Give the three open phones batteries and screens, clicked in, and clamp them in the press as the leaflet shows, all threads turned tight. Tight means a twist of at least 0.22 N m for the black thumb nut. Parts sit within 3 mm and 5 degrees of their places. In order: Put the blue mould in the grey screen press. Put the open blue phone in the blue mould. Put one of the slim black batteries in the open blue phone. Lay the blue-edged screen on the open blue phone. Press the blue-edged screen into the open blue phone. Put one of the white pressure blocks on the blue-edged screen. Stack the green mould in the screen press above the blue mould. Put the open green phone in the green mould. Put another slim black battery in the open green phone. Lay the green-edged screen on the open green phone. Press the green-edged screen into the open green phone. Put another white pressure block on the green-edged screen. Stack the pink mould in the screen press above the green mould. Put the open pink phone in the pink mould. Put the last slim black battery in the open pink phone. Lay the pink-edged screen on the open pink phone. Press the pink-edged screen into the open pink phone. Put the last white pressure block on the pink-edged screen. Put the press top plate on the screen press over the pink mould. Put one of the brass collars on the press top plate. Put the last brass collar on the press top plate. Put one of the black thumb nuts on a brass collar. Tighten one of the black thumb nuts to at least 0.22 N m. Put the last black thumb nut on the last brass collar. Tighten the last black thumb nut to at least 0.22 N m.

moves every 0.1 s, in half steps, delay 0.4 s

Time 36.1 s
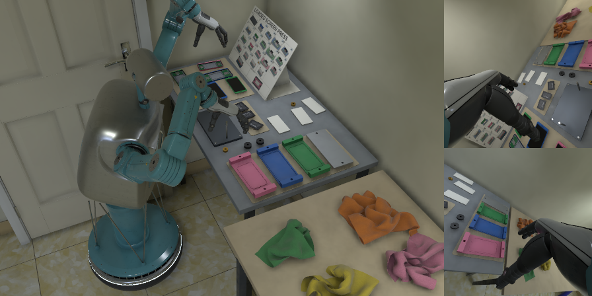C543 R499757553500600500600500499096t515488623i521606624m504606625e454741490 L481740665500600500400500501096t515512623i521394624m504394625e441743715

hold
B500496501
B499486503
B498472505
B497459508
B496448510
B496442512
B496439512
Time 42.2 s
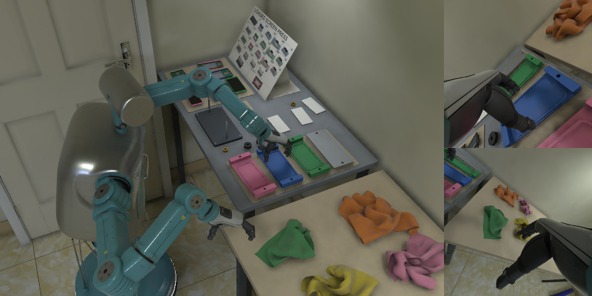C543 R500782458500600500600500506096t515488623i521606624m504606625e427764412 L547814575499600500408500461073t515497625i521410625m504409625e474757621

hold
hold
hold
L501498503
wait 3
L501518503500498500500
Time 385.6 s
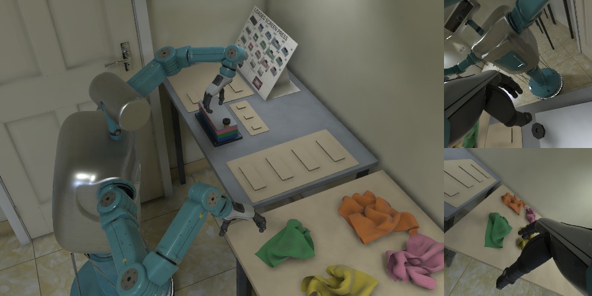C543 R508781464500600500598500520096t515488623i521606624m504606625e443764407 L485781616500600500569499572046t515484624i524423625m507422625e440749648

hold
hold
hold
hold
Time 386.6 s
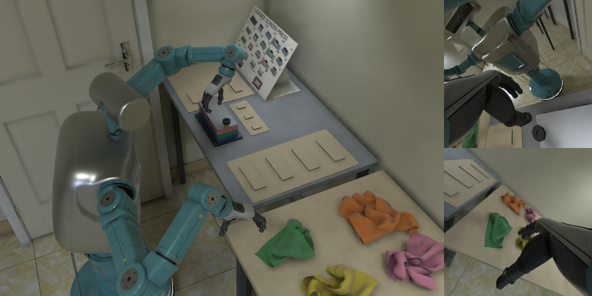C543 R508781464500600500598500520096t515488623i521606624m504606625e443764407 L485781616500600500569500572046t515484624i524423625m507422625e440749648

done
